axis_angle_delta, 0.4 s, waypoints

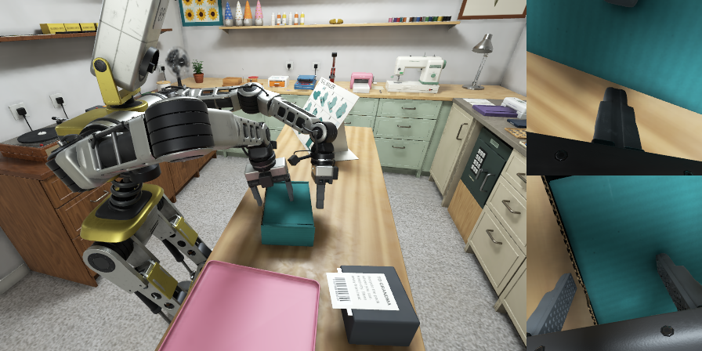R 435 -38 68, 23 8 -97, 97 0 23, 84. L 567 -29 46, 0 -34 -94, 0 94 -34, 0. Base. Camera 465 -660 514, -9 86 -51, 100 9 -2

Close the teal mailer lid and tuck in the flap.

right position: 0.2 -0.4 2.3; rotation: 0.02 0.98 0.19 1.3; gripper: 7.4
left position: 0.4 0.5 2.7; rotation: -0.19 -0.84 0.52 0.2
base: 0.0 0.0 0.0
